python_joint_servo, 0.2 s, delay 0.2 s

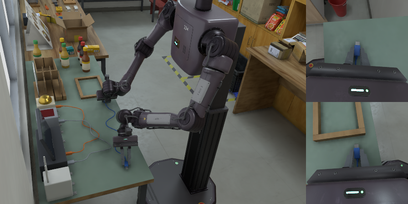R joints 19 30 -63 80 57 -102 -93, 414 -306 18, -4 -62 -79, -100 6 0, 16. L joints 27 20 -77 74 58 -102 -96, 441 203 18, 11 61 -78, 98 -19 0, 16. Torso joints 852. Base. Camera 757 1118 1032, -34 -75 -57, -93 36 9
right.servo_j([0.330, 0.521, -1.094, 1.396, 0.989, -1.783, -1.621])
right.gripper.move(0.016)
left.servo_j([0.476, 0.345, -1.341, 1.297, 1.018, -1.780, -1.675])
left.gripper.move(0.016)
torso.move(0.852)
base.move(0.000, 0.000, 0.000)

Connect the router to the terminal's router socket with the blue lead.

right.servo_j([0.426, 0.557, -1.203, 1.516, 0.894, -1.810, -1.627])
right.gripper.move(0.000)
left.servo_j([0.516, 0.463, -1.368, 1.478, 0.962, -1.757, -1.760])
left.gripper.move(0.000)
